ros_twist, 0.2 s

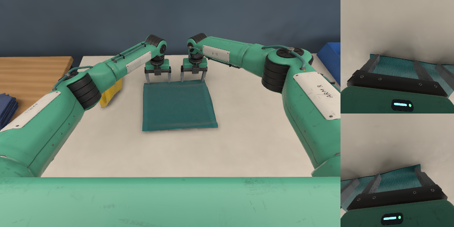R 753 -120 24, -1 0 -100, 4 -100 0, 99. L 744 60 24, 0 0 -100, 5 -100 0, 99. Base. Head 0 57. Camera 127 -1 665, 54 0 -84, 0 -100 0

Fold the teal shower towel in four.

right_twist: {linear: {x: 0.019, y: 0.000, z: -0.001}, angular: {x: 0.00, y: 0.00, z: 0.00}}
right_gripper: {position: 0.099}
left_twist: {linear: {x: 0.016, y: 0.001, z: 0.000}, angular: {x: 0.00, y: 0.00, z: 0.00}}
left_gripper: {position: 0.099}
cmd_vel: {linear: {x: 0.000, y: 0.000}, angular: {z: 0.00}}
head: {pan: 0.00, tilt: 0.00}
